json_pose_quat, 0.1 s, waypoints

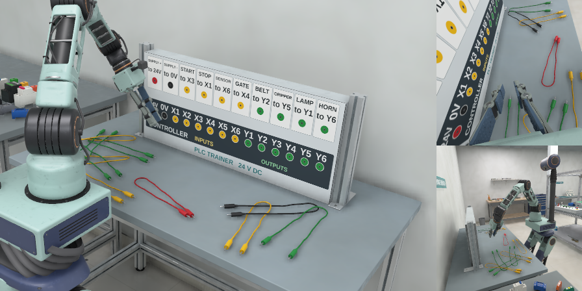R 567 136 160, 14 -55 -82, -96 -27 1, 28. Base. Camera -715 -863 796, 79 46 -41, 52 -85 6
{"arm": {"position": [0.567, 0.136, 0.160], "rotation": [0.184, 0.763, -0.574, 0.232], "gripper": 0.028}, "base": [0.000, 0.000, 0.000]}

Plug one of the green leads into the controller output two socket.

{"arm": {"position": [0.582, 0.168, 0.100], "rotation": [0.191, 0.678, -0.687, 0.181]}, "base": [-0.001, 0.000, 0.000]}
